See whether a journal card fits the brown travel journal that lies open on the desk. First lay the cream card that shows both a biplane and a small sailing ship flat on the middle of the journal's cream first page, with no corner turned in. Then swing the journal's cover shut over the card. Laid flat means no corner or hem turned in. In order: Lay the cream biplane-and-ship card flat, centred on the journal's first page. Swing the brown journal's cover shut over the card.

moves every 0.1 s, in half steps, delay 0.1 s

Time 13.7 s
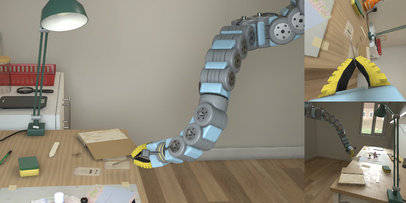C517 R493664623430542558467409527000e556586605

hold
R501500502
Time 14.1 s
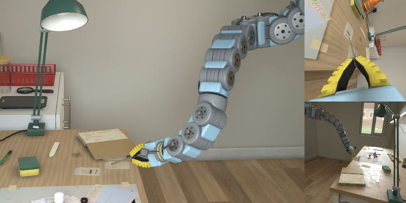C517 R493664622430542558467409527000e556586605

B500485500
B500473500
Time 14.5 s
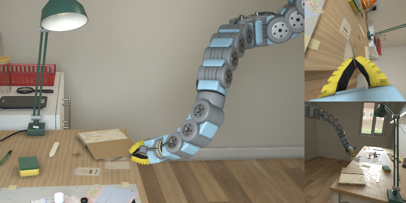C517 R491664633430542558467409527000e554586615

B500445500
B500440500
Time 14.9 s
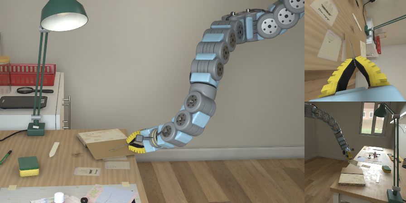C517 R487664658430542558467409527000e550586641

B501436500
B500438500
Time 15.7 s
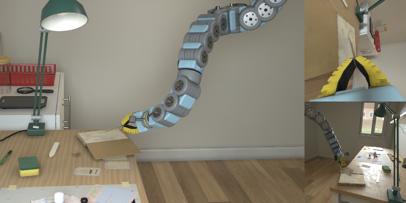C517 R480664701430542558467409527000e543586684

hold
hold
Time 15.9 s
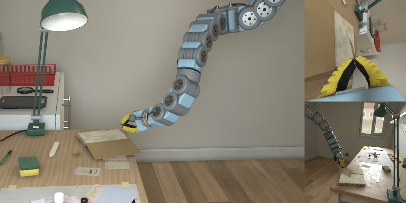C517 R480664702430542558467409527000e543586685

hold
hold
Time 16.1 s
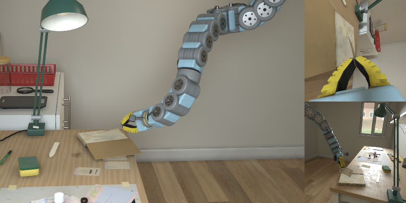C517 R480664702430542558467409527000e543586684

hold
R490498503499492498500
R479498506497484495500
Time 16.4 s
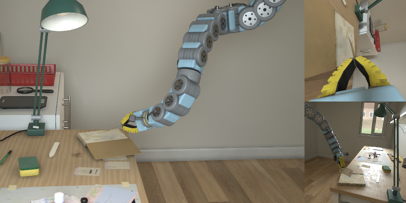C517 R480664702430543557467409527000e543585685

R468500512495478494500
R465500511494476492500
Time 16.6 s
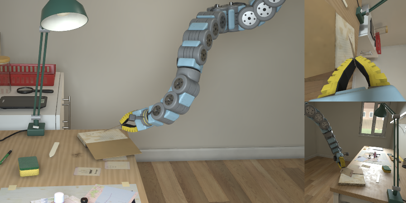C517 R477664703427545551463411525000e542582687

R472508512495478491500e488482538
R479514506496482493500e489498539
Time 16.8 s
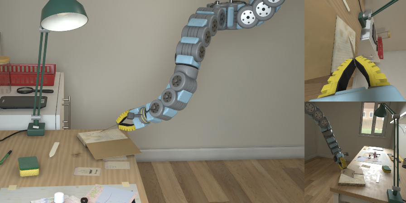C517 R473664704424548544458412523000e540580691

R488522506e490512530
R494522501497496499535
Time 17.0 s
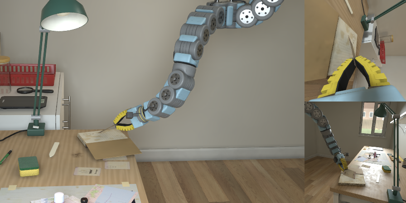C517 R471666705423550539455413522000e539582694

R498516501
R499506503500500500500
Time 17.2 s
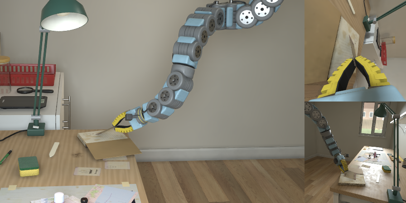C517 R471669705422550538455414522007e538584695

hold
hold
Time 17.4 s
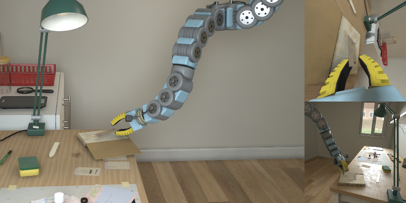C517 R471669705422550538455414522036e538584695

R500498500
R500500500499500498500
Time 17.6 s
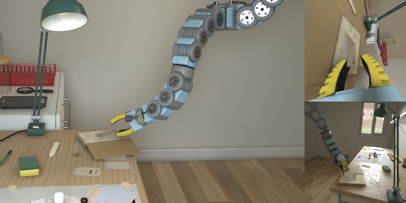C517 R471669705422550538455413522036e538584695

R498502501494500488500
R495504503487500475500
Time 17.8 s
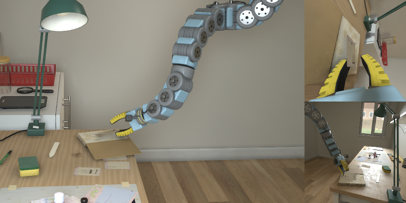C517 R471669705424554537452416523036e537581695

R492506502484500468500
R496508504486500467500
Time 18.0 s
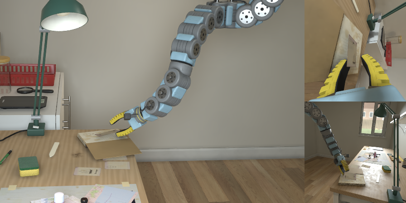C517 R470669705429561535445421527036e534576696

R498510505485500465500
R497508504483500466500
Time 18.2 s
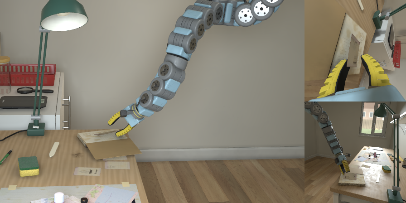C517 R470671706437571531436430531036e531571698

R495508503484500468500
R499510503486500467500
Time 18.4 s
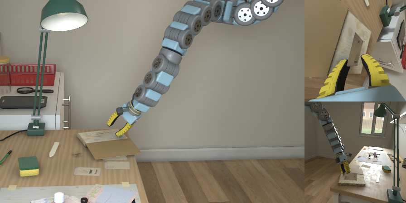C517 R469671706447580527428440535036e526568701

R496508500484500468500
R496508500484500468500
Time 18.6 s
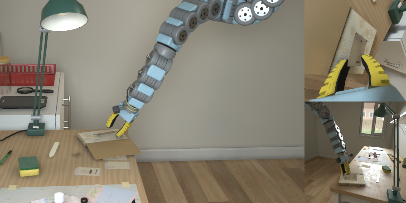C517 R469672706457587522421451538036e520565703

R496508502484500468500e447482533
R498506501485500470500e459496543
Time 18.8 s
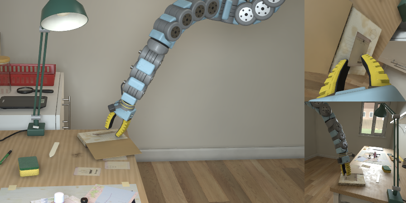C517 R468673706468593517417464541036e514563706

R501504502490498480500
hold
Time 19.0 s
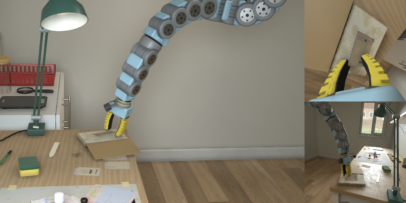C517 R468674707477597512414474543036e511563710

hold
hold
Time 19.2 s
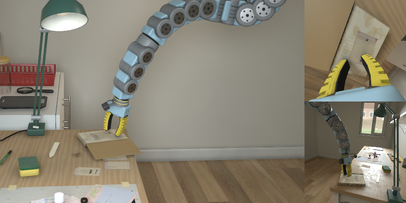C517 R468674706478597511413476542036e511563710

R502488499501506502500
R504474496504512503500e514480493
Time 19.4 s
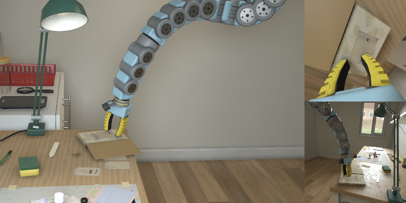C517 R468674706478597511413476543036e512562710

R512466480505518506500e529482481
R527472469508524507500e540488469
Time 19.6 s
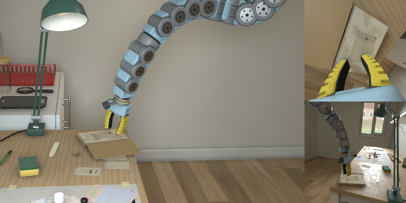C517 R469670706477596514416474548036e515560708

R542486445508528507500e547514465
R555498432509530509500e554530457
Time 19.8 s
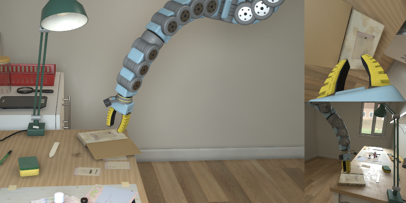C517 R473667701476595519422469554036e520560704

R560502425509530509500
R559502421509530509503
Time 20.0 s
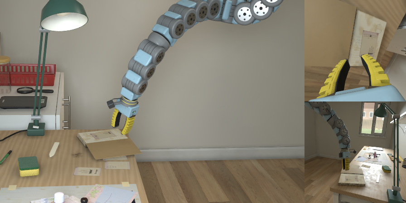C517 R479667693475594525430465562036e526563697

R559502425509530509500
R560504427509530509500
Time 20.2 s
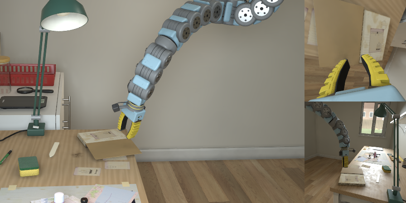C517 R487668683475591533441459570040e530566690

R550512434509530509500
R543524447510528506500
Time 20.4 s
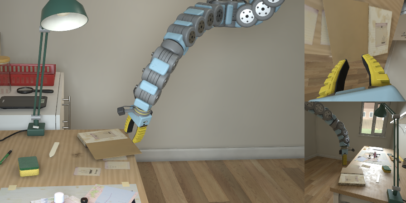C517 R492668677476590537448456573040e534571683

R527532469508524507500
R512534487505518506500
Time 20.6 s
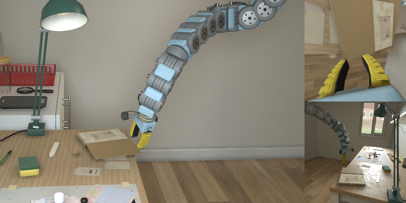C517 R496671671478588542457452577040e537578678

R504522500504508503500
R500506500
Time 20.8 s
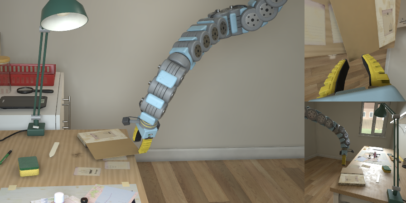C517 R497675671479587545463450578040e538582677

hold
hold
